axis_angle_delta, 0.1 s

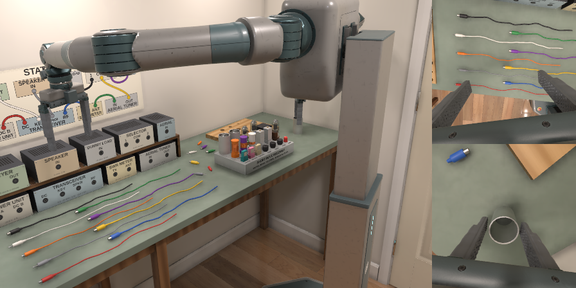R 334 -678 890, 0 0 -100, 50 -86 0, 62. L 653 500 1143, 0 0 -100, 0 -100 0, 128. Base. Camera -340 1255 1577, 49 -79 -37, -86 -51 -3

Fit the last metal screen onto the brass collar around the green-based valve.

right position: 0.0 0.0 0.0; gripper: 2.2
left position: 0.0 0.0 0.0; rotation: -0.85 0.53 0.04 0.1
